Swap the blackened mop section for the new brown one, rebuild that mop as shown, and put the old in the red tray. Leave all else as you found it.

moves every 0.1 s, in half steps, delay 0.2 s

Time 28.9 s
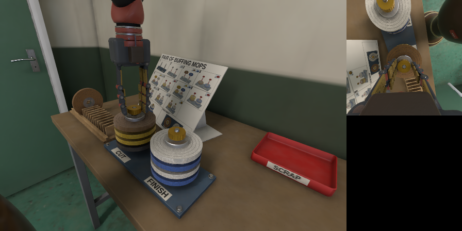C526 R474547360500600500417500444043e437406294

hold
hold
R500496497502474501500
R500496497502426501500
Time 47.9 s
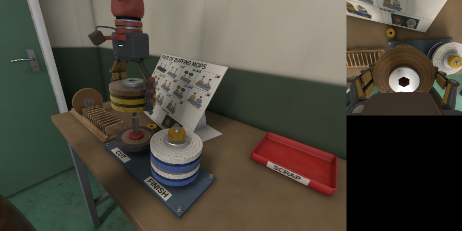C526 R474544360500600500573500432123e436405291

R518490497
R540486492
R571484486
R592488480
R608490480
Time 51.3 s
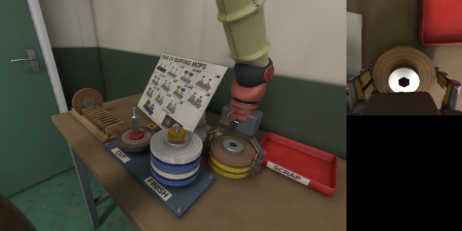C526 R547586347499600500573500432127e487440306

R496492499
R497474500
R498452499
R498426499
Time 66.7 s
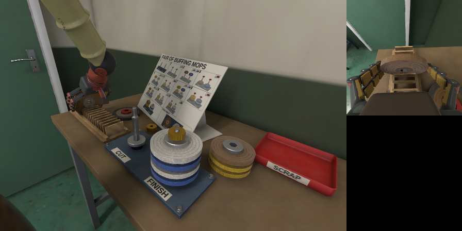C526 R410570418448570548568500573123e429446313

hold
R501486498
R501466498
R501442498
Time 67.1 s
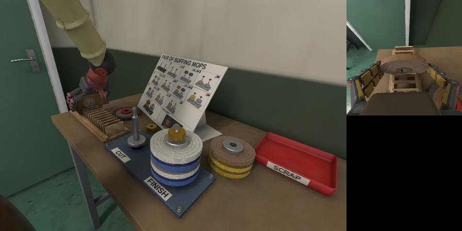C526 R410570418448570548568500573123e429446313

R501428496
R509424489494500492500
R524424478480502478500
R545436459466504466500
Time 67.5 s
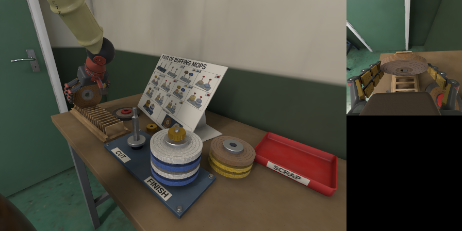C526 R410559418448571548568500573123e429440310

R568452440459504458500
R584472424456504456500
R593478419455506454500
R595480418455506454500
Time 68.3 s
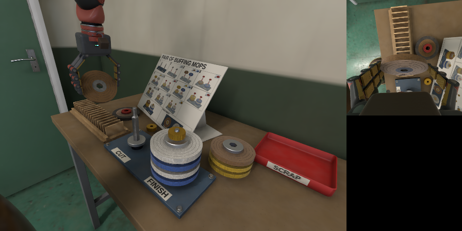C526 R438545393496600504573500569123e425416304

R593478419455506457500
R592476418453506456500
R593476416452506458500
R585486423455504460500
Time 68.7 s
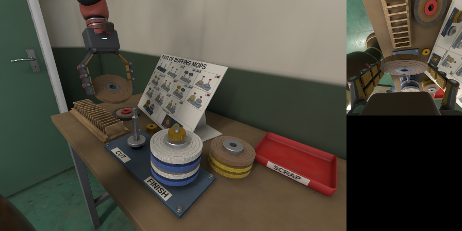C526 R456541377522594474575500566123e425416308

R575504432461504465500
R555524450472504474500
R531534472483502486500
R513528487492500494500
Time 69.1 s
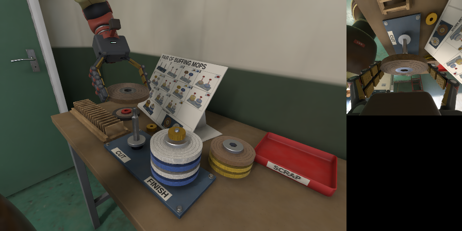C526 R471540363541576449578500563123e427421315

R504516493
R501504496
hold
hold
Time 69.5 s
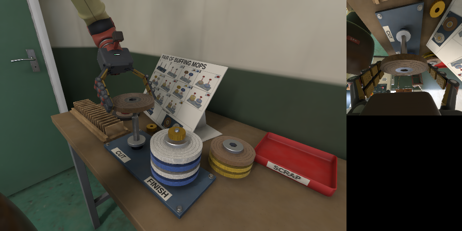C526 R474545361544571445578500563123e428426321

hold
hold
hold
R505506494
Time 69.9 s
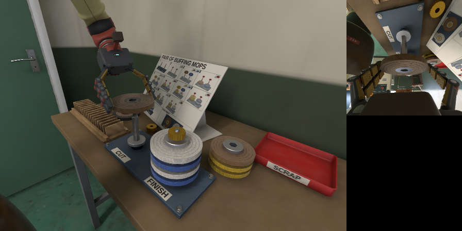C526 R474545361544571445578500563123e428426321

R509516492e505520512
R509530492e507526516
R504536495e508528522
R501538498e507526526
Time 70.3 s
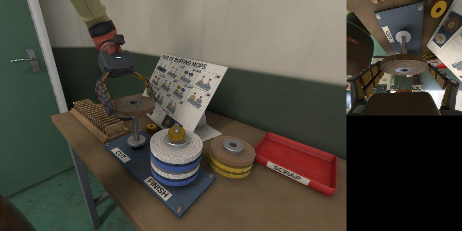C526 R475548360544571445578500563123e429427321

R500542500e504530527
R500548497
R501556498
R503562497
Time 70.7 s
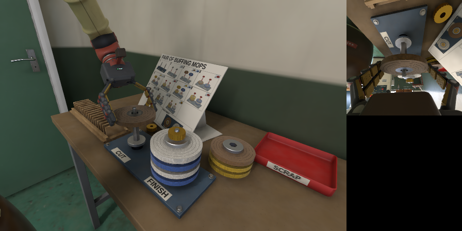C526 R475556360544571445578500563123e430432325

R501566498
R501558498
R501544498
R501528498
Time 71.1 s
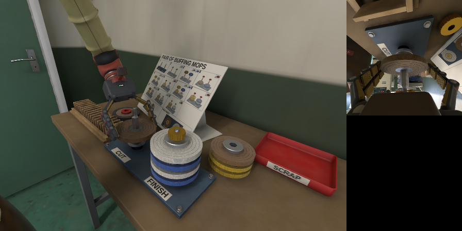C526 R475569360544571445578500562123e431439331

R501518498
R501508498
hold
hold
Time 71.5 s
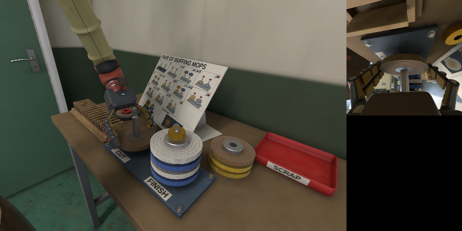C526 R475575360544571445578500563123e431444334

R501502498500500500514
hold
hold
hold
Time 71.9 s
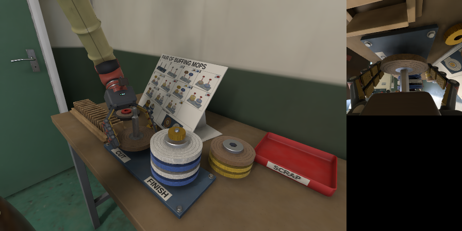C526 R475575360544571445578501563123e431444334

hold
hold
R501496496
R501492496
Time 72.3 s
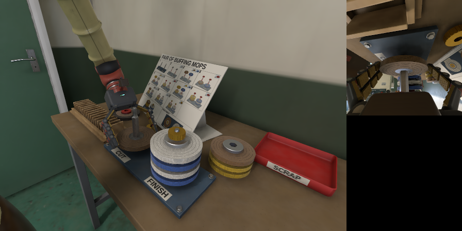C526 R475576360544571445578500563132e431444334

R501476496
R501456498502502501500
R497438503506510502500
R493432512511524506500
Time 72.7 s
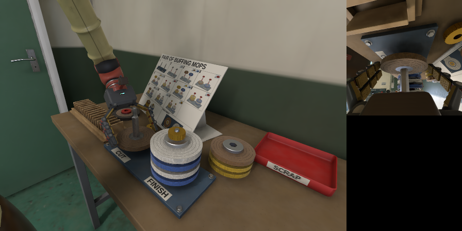C526 R475574360544571445578500563132e431443333

R481446544518542513500
R470470574526556516500
R462490596531564516500
R458498600532564511500
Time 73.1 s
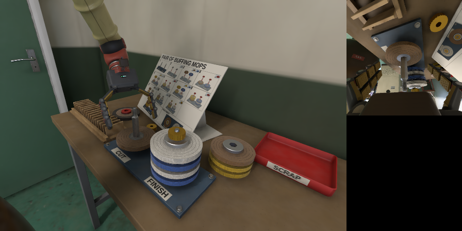C526 R472562366529578445589499546132e433436329

R457500602535562508500
R455502601536562504500
R457500602536562501500
R458500603535562498500
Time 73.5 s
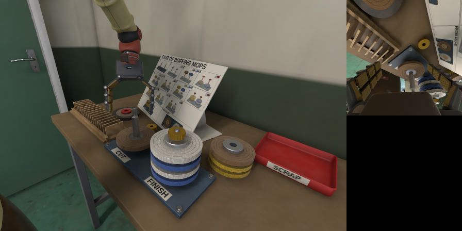C526 R464562386502590457600499504132e438438333

R460502604535562493500
R458502603535562490500
R458506600533560486500
R462510593530554486500
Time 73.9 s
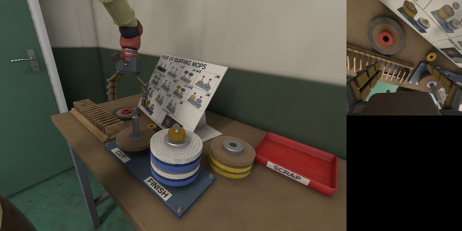C526 R456563407493598480592499462132e438439334

R473520566522540489500
R486526538514522493500
R496522515508510496500
hold
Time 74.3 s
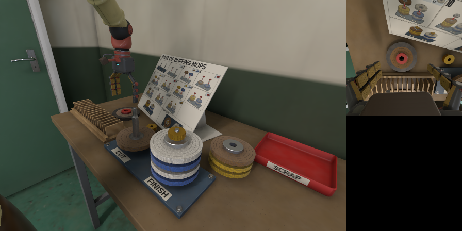C526 R450566423499600498575500433132e433441336

R498498499
R500498497
R500498497500500500500
hold
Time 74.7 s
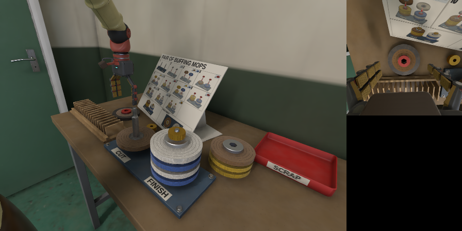C526 R449568425500600500573500432132e432442337

hold
R503498497
hold
hold
hold
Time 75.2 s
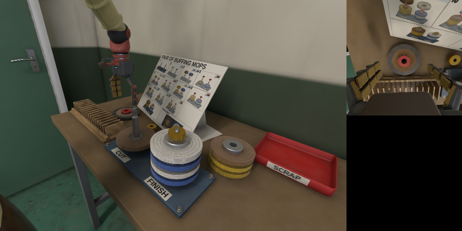C526 R449568425500600500573500432132e432442337

R501506498500500500460
R501518498500500500460
R501528498500500500460
R503528500
R501526498
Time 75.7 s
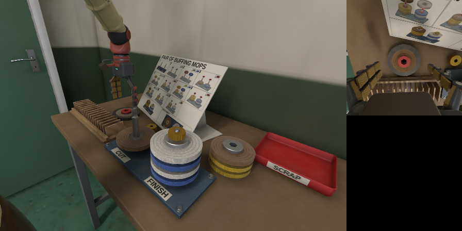C526 R449571425500600500573500432132e432443338

R501522496500500500460
R500512497502500501460
R501502498502500501460
R503498497501500498460
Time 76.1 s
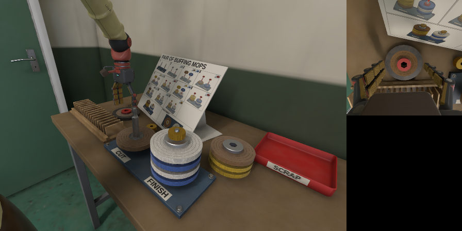C526 R449577425500600500573500432111e432447340

hold
R500496497500500500500
hold
hold
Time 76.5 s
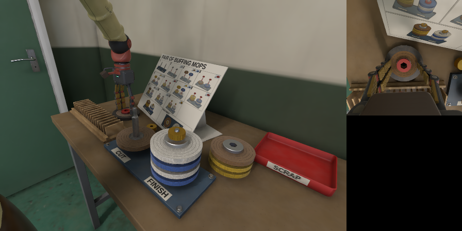C526 R449577425500600500573500432074e432447340

hold
R503498497500500500473
hold
hold
R500496497
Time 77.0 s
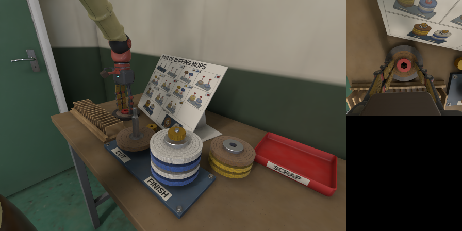C526 R449577425500600500573500432062e432447340

hold
hold
hold
hold
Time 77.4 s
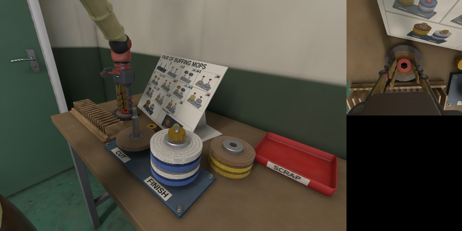C526 R449577425500600500573500432045e432447340

hold
hold
R503484497
R503464497
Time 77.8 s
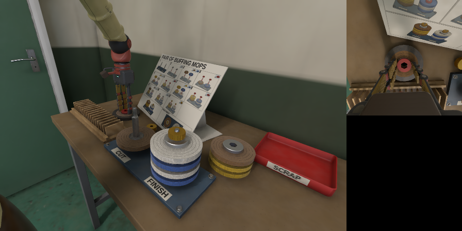C526 R449577425500600500573500432044e432447340

R508442481
R518428453
R529428425
R536434410
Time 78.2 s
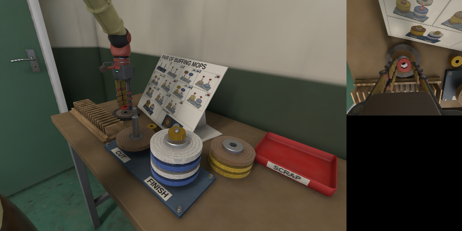C526 R450570423500600500573500432044e432443338

R538444404
R540446405
R538446404
R538444404
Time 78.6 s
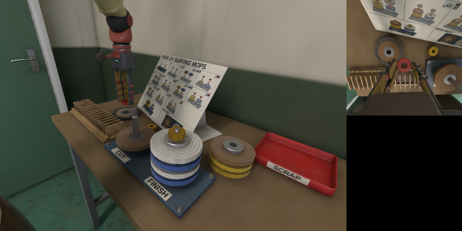C526 R457558406500600501573501432044e434430323

R538444404
R539446403
R538446404
R538446404
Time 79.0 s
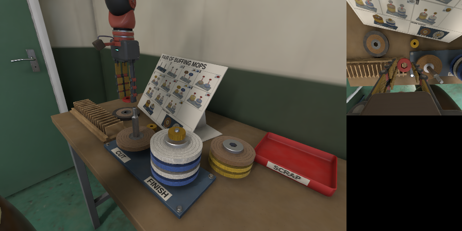C526 R464547387500600501573501432044e434419307

R537450406
R534460409
R527482426
R520508454
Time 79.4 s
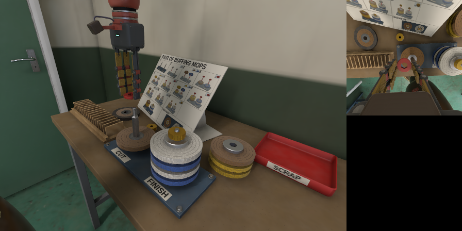C526 R471537368500600501573501431044e432411290

R509522479
R504516493
hold
hold
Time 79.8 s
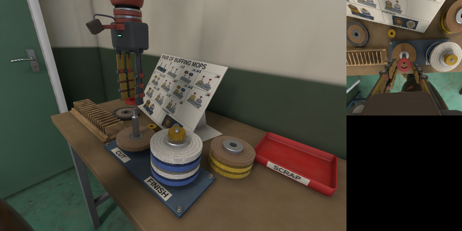C526 R474539360500600500573500432044e432410285

hold
hold
hold
hold
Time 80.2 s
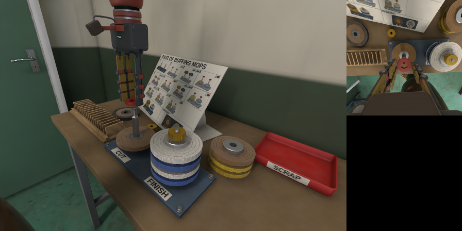C526 R474539360500600500573500432044e432410285

hold
R500510497
R501524498
R501536498
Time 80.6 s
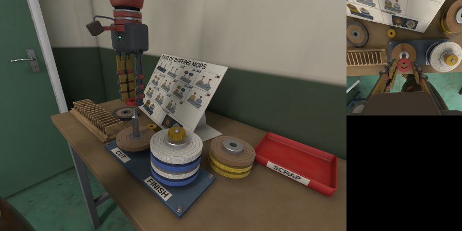C526 R474539360500600500573500432044e432410285

R500538500
R500540497
R498540496
R500542497
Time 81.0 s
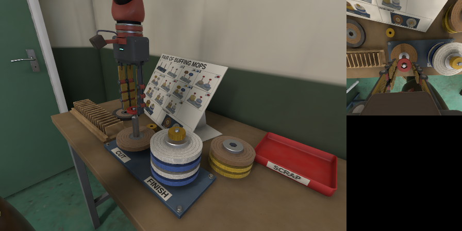C526 R474547360500600499573500431044e434412288

R500548497
R500558497
R500558497
R500548497
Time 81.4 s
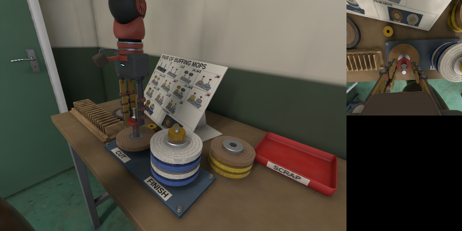C526 R474556360500600500573500431044e436415293

R500532497
R500522497
R498514496
R500506497
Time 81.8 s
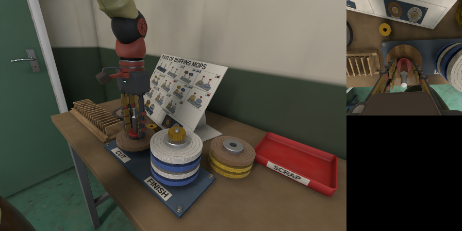C526 R474566360500600500573500432044e439419298

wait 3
R500500497500500500540
R500500497500500500540
R500498497500500500540
R500498497502500501540
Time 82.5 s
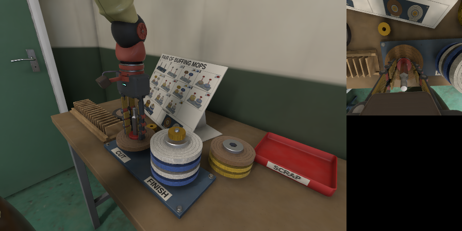C526 R474567360500600500573500431044e440420299

R500498497502500501540
R500498497500500500540
R498498499500500500540
R500494500500500500540
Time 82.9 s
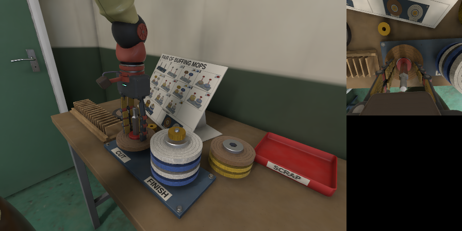C526 R474568360499600500573501431061e440420299

R501474498501500498540
R503448497501500498540
R511416496500500500540
R526400493
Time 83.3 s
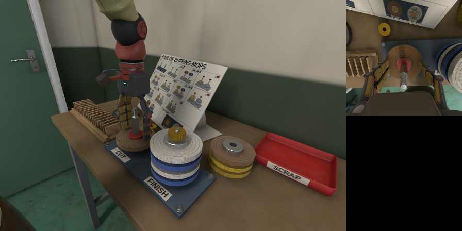C526 R474565360500600500573500431096e439420298

R557408490
R587436484
R608472480
R616504479
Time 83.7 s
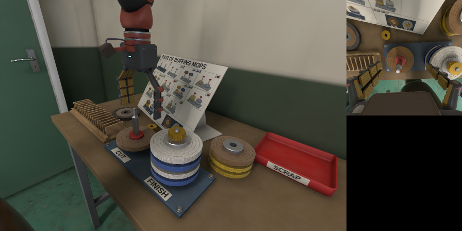C526 R482548359500600501573500432130e437413290

R617522478
R614528478
R613530477
R613530477
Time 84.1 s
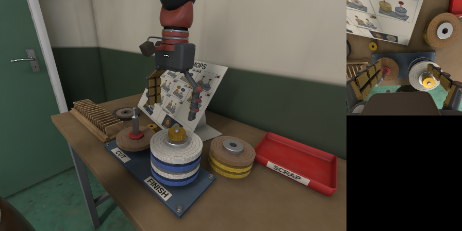C526 R504549355499600500573501431131e447416292

R613530477
R613530477
R612532478
R605534480
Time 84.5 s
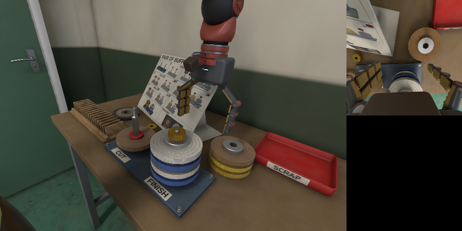C526 R527555350498600500573501431131e461422296

R578536484
R546534489
R518522494
R505508497
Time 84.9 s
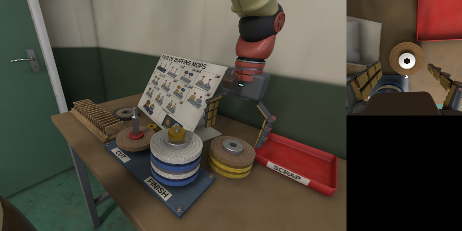C526 R546562347498600500573501431131e474431298

R500500497
R500498497501500498500
hold
hold
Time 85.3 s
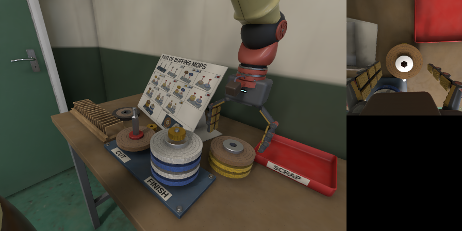C526 R547565347500600500573500431131e477433299

hold
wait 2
R496496499
R493496499
hold
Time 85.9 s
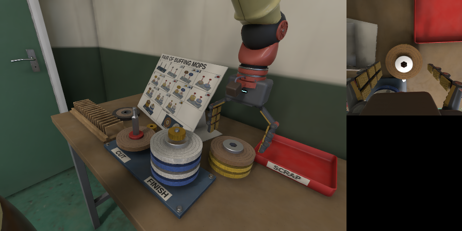C526 R547565347500600500573500431131e477433299

hold
hold
R497514500
R499530502
R497548500
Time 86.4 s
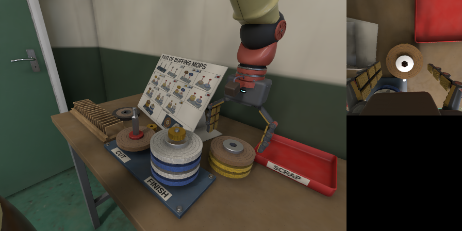C526 R547565347500600500573500431131e476433299

R499552502
R496556499
R498552499
R497544497
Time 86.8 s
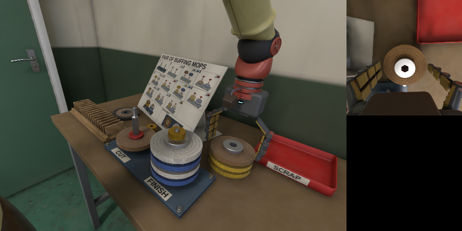C526 R547574347499600500573501431131e479438301

R497536497
R497520497
R498508499
hold
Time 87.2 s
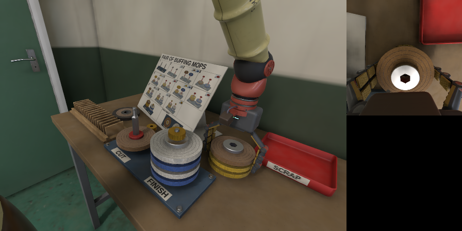C526 R547584347499600500573500431131e482443303

hold
hold
hold
hold
R497496497500500500483
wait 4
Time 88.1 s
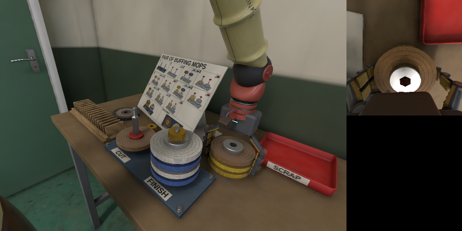C526 R547585347500600500573500431131e483444304

hold
hold
hold
hold
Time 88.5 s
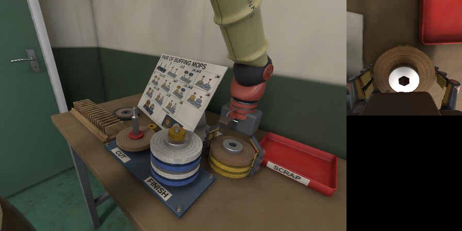C526 R547585347500600500573500431124e483444304

hold
R496488502
R494466501
R494432501
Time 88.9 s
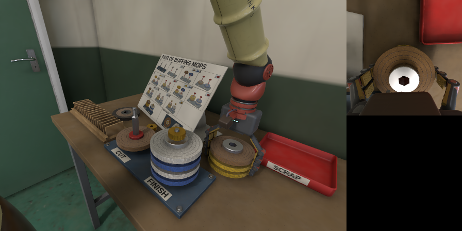C526 R547585347500600500573500431123e483444304

R493398499
R482382500
R469380503
R455386507
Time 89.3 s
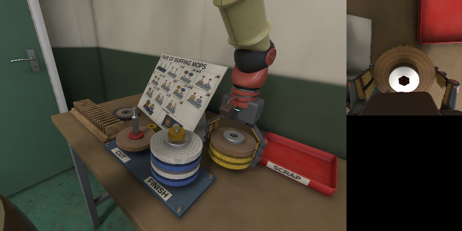C526 R546574347500600500573500432123e479437301

R439396511
R422412513
R405426514
R393446515
